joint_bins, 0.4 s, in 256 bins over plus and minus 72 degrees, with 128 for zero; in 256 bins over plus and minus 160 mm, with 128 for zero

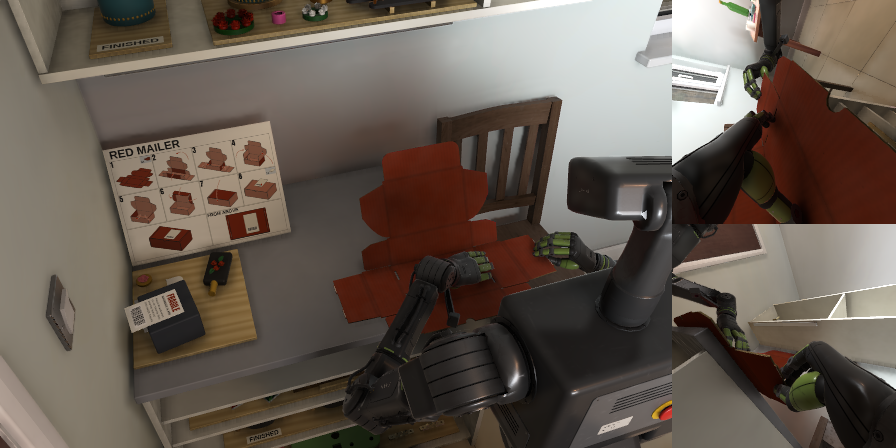R joints 20 20 15 45 127 -98 -121, 485 -259 788, 54 82 -20, -6 27 96, 0, tips 16 41 123, 21 54 125, 4 52 124, -12 49 121, -27 50 109. L joints 25 17 -43 106 36 -61 -54, 473 -20 780, 58 -4 -81, 2 100 -3, 96, tips 14 36 105, 22 -130 107, 4 -130 108, -13 -131 105, -30 -124 84. Torso joints 364. Base. Camera -335 487 1794, 72 -19 -66, -29 -96 -3

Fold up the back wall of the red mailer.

129 128 128 127 128 127 128 0 127 125 131 128 130 129 128 128 128 128 128 128 128 128 128 128 128 128 128 127 128 129 255 128 129 128 127 128 128 128 128 128 128 128 128 128 128 128 128 128 128 128
